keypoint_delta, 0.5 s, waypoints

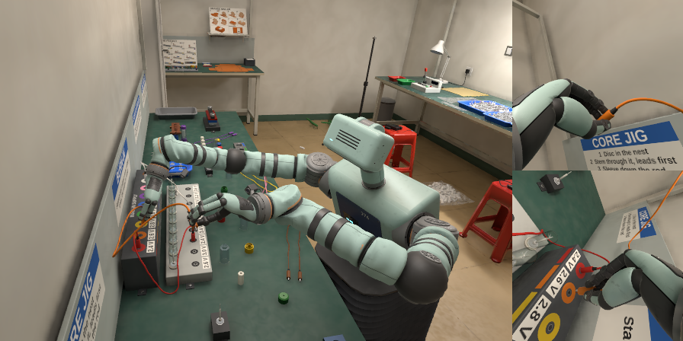R -288 571 818, -39 91 -9, 12 -5 -99, 3, tips 13 28 104, 20 43 106, 4 46 105. L -98 395 559, -86 44 -24, 27 81 51, 7, tips 12 -29 104, 20 -49 105, 5 -49 105. Base. Camera 747, 2 45 89, 100 -5 0

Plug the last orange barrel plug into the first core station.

R499510500499499496498499505t501515495i499496498m500491495 L490508503490480494496490502t503486495i499508497m499507496 B500500500
